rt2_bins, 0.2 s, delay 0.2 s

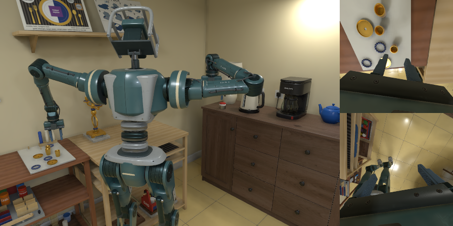R 299 -335 409, 0 0 -100, 0 -100 0, 110. L 142 619 132, 0 0 -100, 60 -80 0, 44. Base. Camera -989 -431 696, 93 24 -28, 25 -97 -2

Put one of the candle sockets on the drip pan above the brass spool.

0 128 128 128 128 128 128 0 127 129 117 129 128 129 152 128 128 128
